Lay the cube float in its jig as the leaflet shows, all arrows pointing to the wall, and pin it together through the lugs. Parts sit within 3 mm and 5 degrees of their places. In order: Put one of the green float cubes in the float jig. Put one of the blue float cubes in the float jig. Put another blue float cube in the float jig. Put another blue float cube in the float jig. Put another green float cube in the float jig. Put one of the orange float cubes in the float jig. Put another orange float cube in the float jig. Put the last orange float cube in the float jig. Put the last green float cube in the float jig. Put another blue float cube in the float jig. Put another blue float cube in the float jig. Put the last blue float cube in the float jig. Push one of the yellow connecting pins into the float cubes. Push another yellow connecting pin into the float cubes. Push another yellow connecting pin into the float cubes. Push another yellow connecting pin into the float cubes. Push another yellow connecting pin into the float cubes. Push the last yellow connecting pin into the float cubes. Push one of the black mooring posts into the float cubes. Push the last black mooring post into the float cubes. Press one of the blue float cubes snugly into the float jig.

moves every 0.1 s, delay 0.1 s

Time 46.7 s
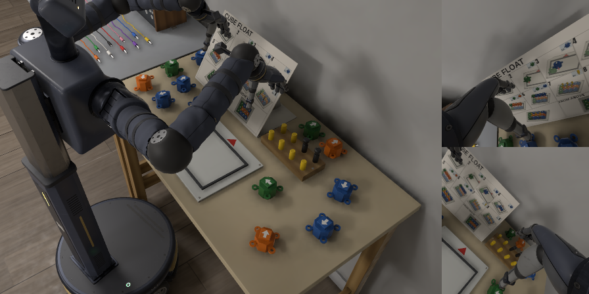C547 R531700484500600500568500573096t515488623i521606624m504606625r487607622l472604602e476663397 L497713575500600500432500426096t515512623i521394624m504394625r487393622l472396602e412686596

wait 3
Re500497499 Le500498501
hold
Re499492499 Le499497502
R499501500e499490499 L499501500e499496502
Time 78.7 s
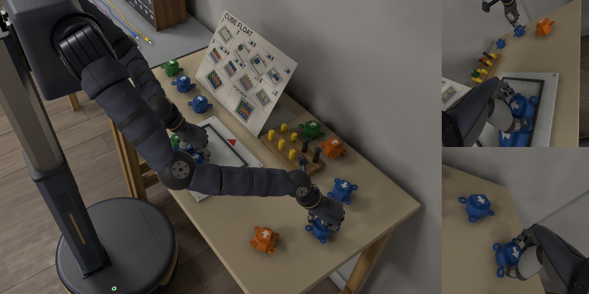C547 R577762415500600500600500490034t515512624i515578625m506544570r490540562l479539556e477691406 L481759475500600500402500518034t515487624i515422625m506455563r490458557l478458552e418705551

R497476501500498500500 L500498500t500502500i500498500
R494465503500494500500m500500497r500501497l500501498 L499497500t500503500i500497500
R485464508500484500500 L499494500t500504500i500496500
R475471513500474500500 L499490501t500503500i500496500m500500501r500500501l500500501
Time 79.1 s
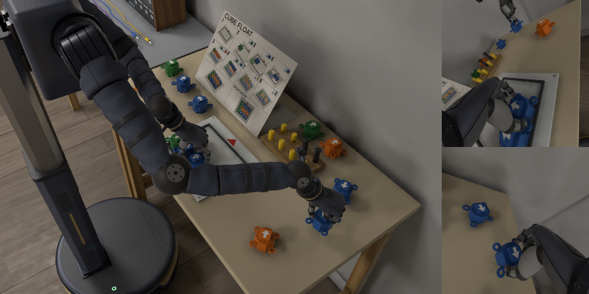C547 R575750417500600500600500497034t515512624i515578625m506544566r490540558l479540553e475687400 L481758475500600500402500518038t515490624i515419625m506455563r490458557l478458552e419705551

R467482518500467500500t501508500m500501498r500501499l500501499 L499485501m500501505r500502503l500502504
R463493521501462501500 L499482503i500498500m500502507r500502506l500501503
R461499521501460501500 L497487513500504500500m500501508l501502505
R461499521501460500500r499501499l500501499 L495495525500508500500m500500506l500500503
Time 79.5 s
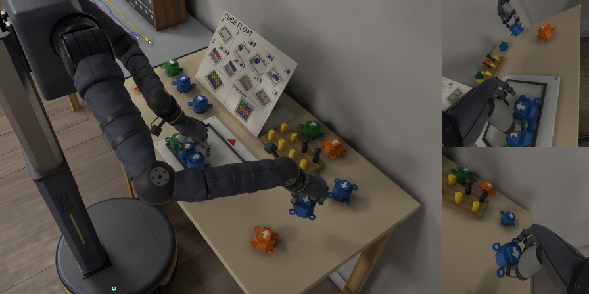C547 R561744424500600500588500547034t515512624i515578625m506545564r490541557l478541552e468678387 L481751476500600500402500519041t515492624i515415625m506457569r490460561l478459555e419704552

R461499522501460500500 L491500540500513500500r500500502l500500502e494492549
R461499523500460500500 L487500551500517500500t500499500m500500502r500500502l500500502e490485562
R461500523500460501500 L486500557500519500500m500500501r500500502e485480566
R461500522501460501500 L486500559499520501500r500500502e483474564
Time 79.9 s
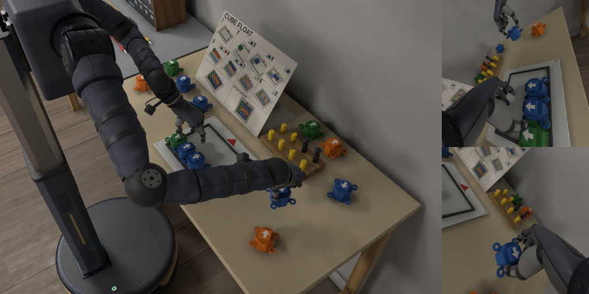C547 R546744432501600499553500585034t515512625i515578625m506545564r490542556l478542551e464675383 L477751491501600501407500536041t515492624i515415625m506457573r490460564l478460558e417701572

R461500521501460501500 L486500559499520501500e482468560
R461500521501460500500 L486500558500520500500r500500501l501501501e482463555
R461500521501460500500 L486501558500520500500
R461500521500460501500 L485501558500520501500
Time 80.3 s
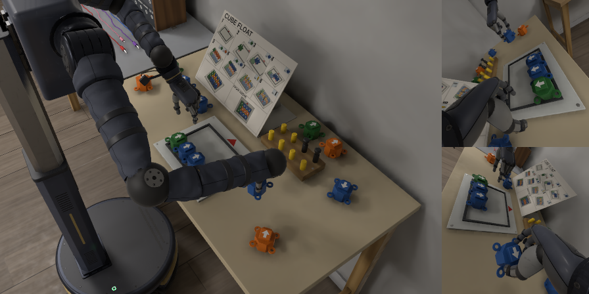C547 R527744443501600500488500599034t515512625i515578625m506545564r490542556l478542551e465676384 L470751520501600500424501565041t515492624i515415625m506457574r490460566l479461559e409688598

R463500520500462501500 L486500556500519501500
R466500519500464501500 L488500554500518501500
R467500518500465500500 L489501552500517501500
R467500518500466500500 L490501550500517501500
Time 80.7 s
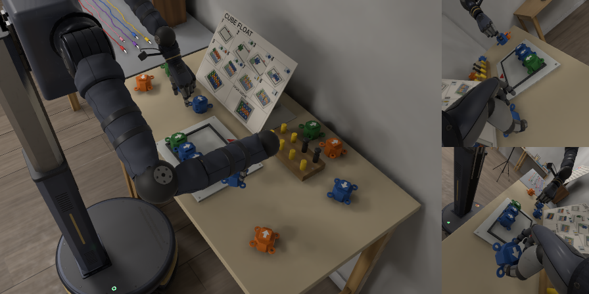C547 R511744451500600500436500577034t515512625i515578625m506545564r490542556l478542551e469679388 L464751544501600500445500584041t515492624i515415625m506457574r490460566l479461560e403668613

R467500518500467501500 L489500550500517501500
R466500519500466501500 L486500554500518500500
R469500518500468500500 L485501558500520500500
R477500513500477500500 L486501559500521500500
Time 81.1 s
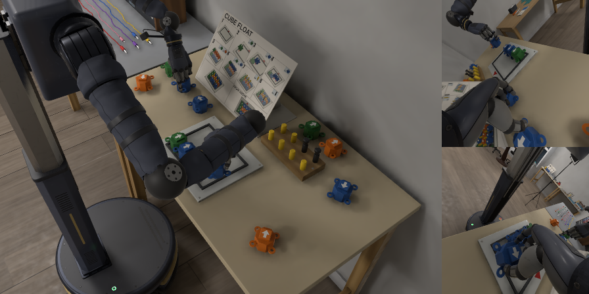C547 R496744459500600500406500535034t515512625i515578625m506545564r490542556l478542551e472683394 L459751567500600500469500595041t515492624i515415625m506457574r490460566l479461560e393664619

R487500507500486501500 L487500558500521500500
R495500503500494501500 L487500557500520501500e499497501
L487501554501519501500e505496500
L488503550501518500500e508498499
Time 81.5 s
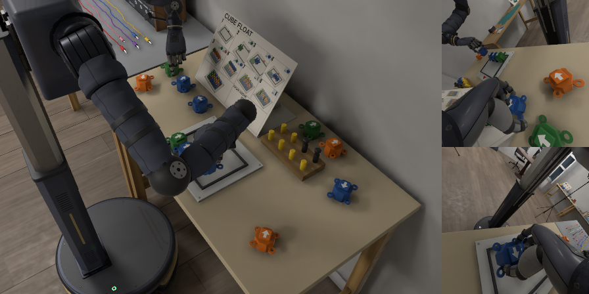C547 R491744462500600500402500517034t515512625i515578625m506545564r490542556l478542551e474686398 L453751592501600499499501600041t515492624i515415625m506457574r490460566l479461560e388665620

R499500500 L491504540501514500500
R499499500500500500500 L495504525501509501500
L497504512501505501500
R500500499
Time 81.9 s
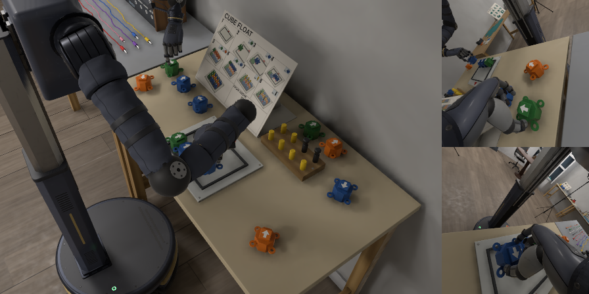C547 R491744463500600500402500518034t515512625i515578625m506545564r490542556l478542551e474686398 L449752607501600499516501599041t515492624i515415625m506457574r490460566l479461560e391665620

hold
hold
hold
hold
R499510500 L500505500
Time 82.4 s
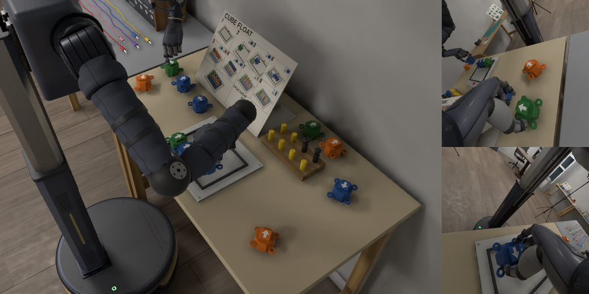C547 R491744462500600500402500517034t515512625i515578625m506545564r490542556l478542551e474686398 L449753607500600500517500598041t515492624i515415625m506457574r490460566l479461560e391665619

R498520500 L500510499
R498525501499500499500 L500514499
R499524501 L500515500
R498516502 L499514500t500495500i500505500m500500499r500500499l500500499
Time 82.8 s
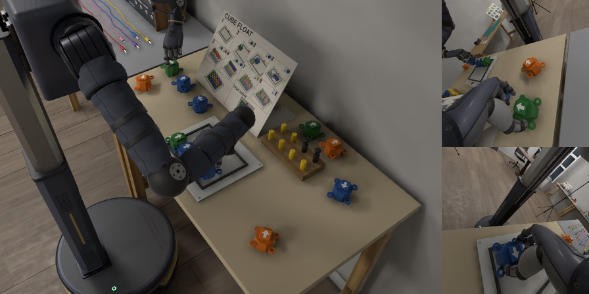C547 R490751462500600500402500518034t515512625i515578625m506545564r490542556l478542551e473689399 L449756607500600500517500598041t515492624i515415625m506457574r490460566l479461560e392668618

R497507504 L499510500t500497500i500503500m500500501r500499500l500499500
R496502504 L499506500t500496500i500505500l500500501
R497501503 Lt500496500i500505500m500500501r500500501l500500501
R498503501
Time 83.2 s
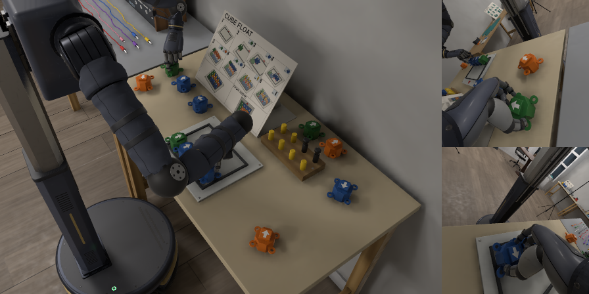C547 R489756464501600499402501518034t515512625i515578625m506545564r490542556l478542551e472691401 L449761607500600500517500598036t515489624i515418625m506457574r490460566l479461560e394670617

R500505500 L501500500t501500500i500501500
R500506499 Lt501496500i501505500m500500498r500500499l500500498
R500506499 L500500500t500493499i501508499m500500497r500500497l501500497
R499503499 Lm500500497
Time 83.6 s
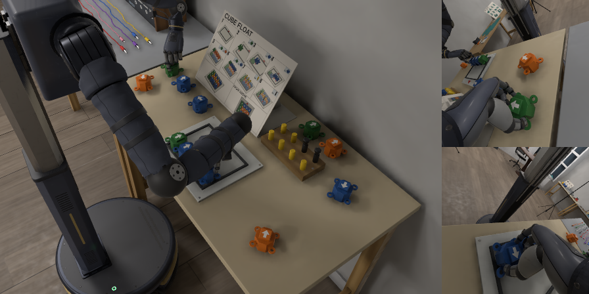C547 R489758464501600499402501518034t515512625i515578625m506545564r490542556l478542551e471692401 L449761607500600500517500598034t516488624i515420626m506457574r490460566l479461560e394671617

Lt500491499i501508499m500500497r500500497l501500497
Lm500500497r500500497
Lm500500497r500500497l500500498
Rt500507500i500494500 L500499500m500500497r500500497l500500498
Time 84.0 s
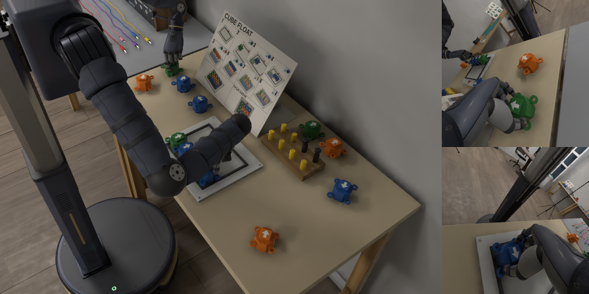C547 R489759464501600499402501518034t515512625i515578625m506545564r490542556l478542551e471692401 L449762607500600500517500598033t515487624i515422625m506457570r490460562l479461556e394671617

Rt500502500i500498500 L500495500
R500499500t500499500i500501500 L500488499i500508499m500500497r500499497l500499498
Rt500498500i500502500 L501476497501498500500
R500498500t500497500i500503500 L502467492500496500500m500500497l500499498e488479511
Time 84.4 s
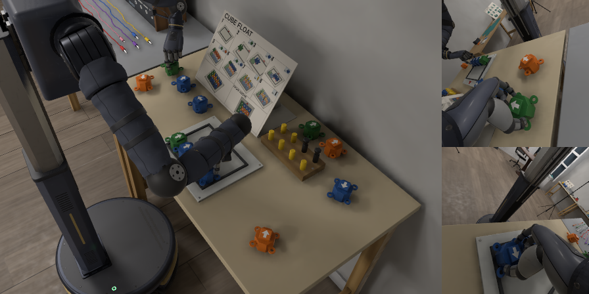C547 R489759464501600499402501518035t515512625i515578625m506545564r490542556l478542551e471692401 L449760607500600500517500598033t515487624i516422625m506456567r490460560l479461554e393669617

R500494500501500500500t500496500i500504500 L506466479500491500500
R500490499501500501500i500505500m500500501r500500501l500500501 L510471465500484500500m500499498r499499499l500499499
R500485498t500499500m500499505r500500502l501498503 L513482453500479500500
R502482497500501500500m500500506r500498506l501498505 L515493446499476500500e495496502
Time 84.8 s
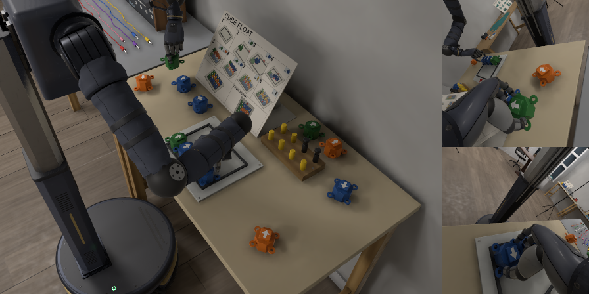C547 R489756464500600500402500518041t515508625i515583625m506545564r490542557l478542551e471691401 L452746598500600501503499600033t515487624i515422625m506456564r490459558l478459552e387662622

R509487489500505500500m500500506r500499504l500499503 L517499443499474500500r500498499
R517495478500510500500m500500505l500500502 L517500444500475500500
R524500469500514500500m500499504r500500502l500500502 L516500447500476499500
R529501463500517500500m500499503 L515500450500477499500e521493496
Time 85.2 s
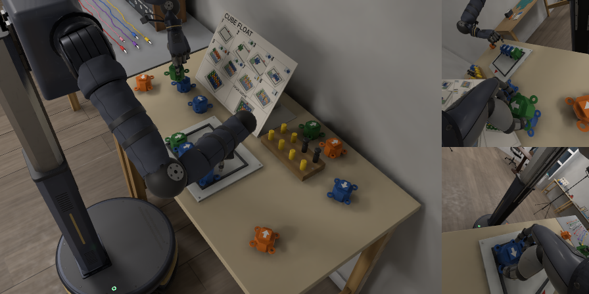C547 R493751459500600500403500525042t515508625i515585625m506544571r490541561l478540555e472686396 L458744575499600501466499594033t515487624i515422625m506455563r490457557l478459552e388661622

R530500461500517500500r500500502 L513500453499479500500e525494494
R528500463500516500500r500500502l500500502 L512500456499481500500e519509491
R527500465500516500500r500500502 L511500458499482499500e508529488
R530500462500518500500r500500502 L513500454500480499500e503550480
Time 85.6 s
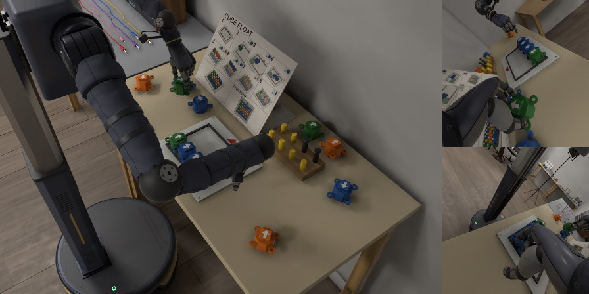C547 R505751442500600500413500549041t515508625i515585625m506543574r490541564l478540558e470679389 L465744554499600501439499579033t515487624i515422625m506455563r490457557l478459552e397661619

R534500456500521500500l501500501 L515500448500476500500e509557470
R537500452500522499500 L517500445500473499500e517552461
R538500451500522499500 L519500444501473499500
R536502455499520500500 L518500445501474499500
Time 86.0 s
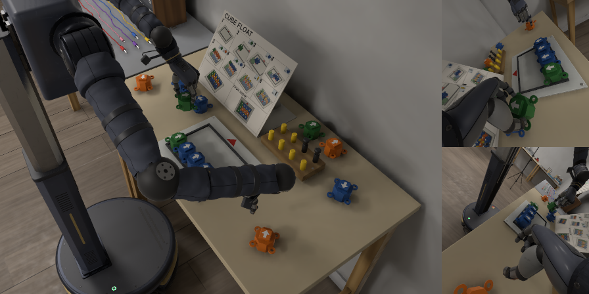C547 R520751424500600501432499573041t515508625i515585625m506543574r490541566l479540559e471676387 L471744532499600500416500554033t515487624i515422625m506455563r490457557l478459552e401682607

R531505461499517500500 L515500449500476499500
R521505473499512499500 L511500461500482500500
R511503486499507500500 L507500475501488500500e515512469
R504502495 L503500488501494500500
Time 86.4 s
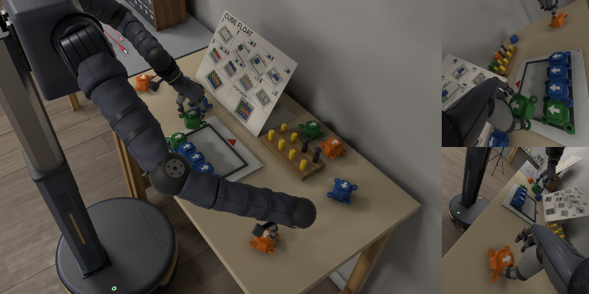C547 R533753406500600501453499588041t515508625i515585625m506543574r490541566l479540559e476677393 L478744510500600500403500523033t515487624i515422625m506455563r490457557l478459552e411698585

L500501496500498500500
hold
hold
hold
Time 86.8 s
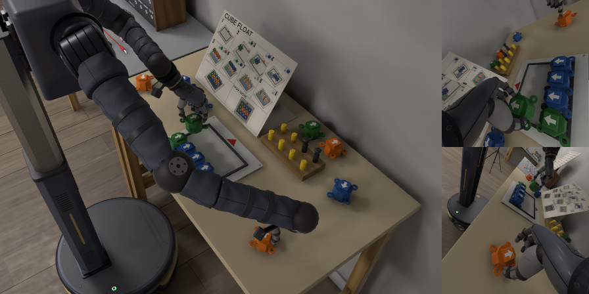C547 R534753405499600500455500589041t515508625i515585625m506543574r490541566l479540559e478678395 L479744507500600500401500517033t515487624i515422625m506455563r490457557l478459552e413699581

hold
hold
hold
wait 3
R499504501 L500510501
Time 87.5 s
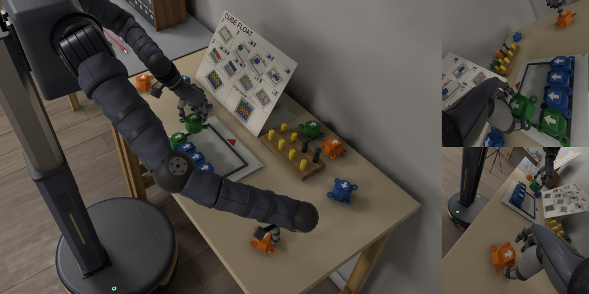C547 R534753405500600500455500589041t515508625i515585625m506543574r490541566l479540559e477678395 L479744507500600500402500517033t515487624i515422625m506455563r490457557l478459552e413699581

R499510501500500499500 L500520501
R499515501 L500525501
R500516501t500502500i500498500 L500524500
R500514501i500496500 L497519499500501500500
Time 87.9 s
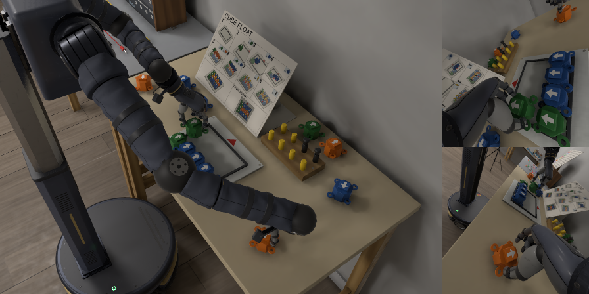C547 R534757405500600500455500589041t515508625i515585625m506543574r490541566l479540559e478680396 L479751507500600500402500517033t515487624i515422625m506455563r490457557l478459552e411701580

R500510500 L496511498
R499506500t500503500i500495500 L496507498
R500503500t500503500i500495500 L496505499
Rt500503500 L497504500
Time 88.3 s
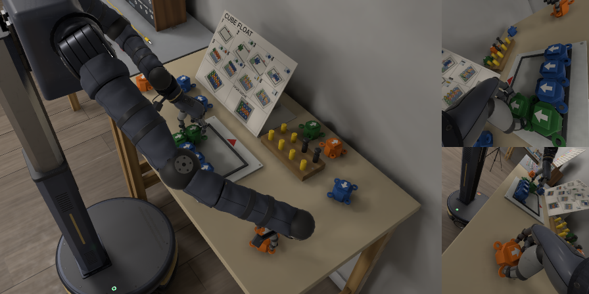C547 R534762406500600500455500589037t515510625i515581625m506543574r490541566l479540559e480682400 L478758506499600500402499518033t515487624i515422625m506455563r490457557l478459552e409703578

Rt500499500i500501500 L499503500
Rt500503500i500496500 L500502501
Rt501507499i501492499m500500497r500500497l500500498
hold
